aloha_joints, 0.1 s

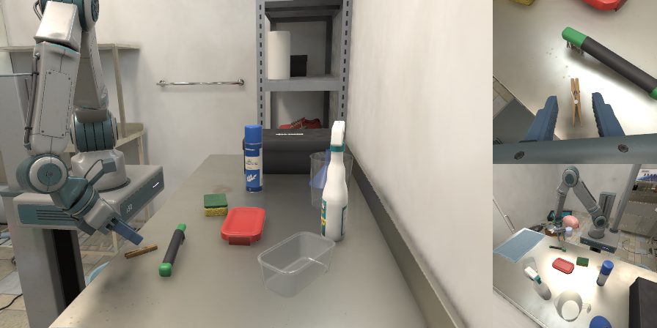R joints 60 33 -16 128 53 60 17, 275 -272 952, 48 46 -75, 69 -72 0, 40. Torso joints 580. Camera 626 -960 1306, -13 95 -27, 99 13 -2
[1.053, 0.572, -0.274, 2.229, 0.929, 1.043, 0.289, 0.36, 0.580]

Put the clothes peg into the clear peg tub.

[1.053, 0.586, -0.267, 2.231, 0.943, 1.030, 0.276, 0.36, 0.580]
